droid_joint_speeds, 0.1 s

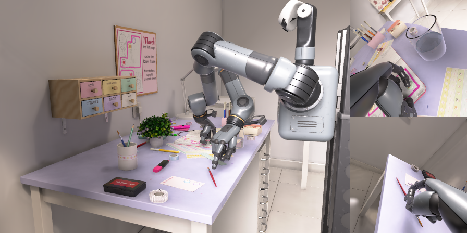R joints 114 28 -114 135 24 -46 112, 302 165 37, 4 7 -100, 56 82 8, 0, tips 35 77 95, 29 110 121, 6 40 65, -13 38 59. L joints 115 24 -109 101 132 -26 -36, 431 -151 12, 7 11 -99, 28 95 13, 12, tips 17 -26 108, 26 -65 107, 6 -44 74, -13 -40 66. Torso joints 496. Base. Camera 155 1147 376, 31 -94 -17, -95 -31 -2

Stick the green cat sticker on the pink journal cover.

[0.01, -0.01, 0.01, 0.01, 0.01, -0.02, 0.01, 1.00, 0.000, 0.000, 0.000, 0.000, 0.000, 0.000, 0.000, 0.000, 0.000, 0.000, 0.000, 0.000, 0.09, 0.10, 0.03, 0.11, 0.01, -0.03, 0.04, 0.87, 0.000, 0.000, 0.000, 0.000, 0.019, -0.009, 0.000, 0.000, 0.000, 0.000, 0.000, 0.000, 0.000, 0.000, 0.000, 0.00]
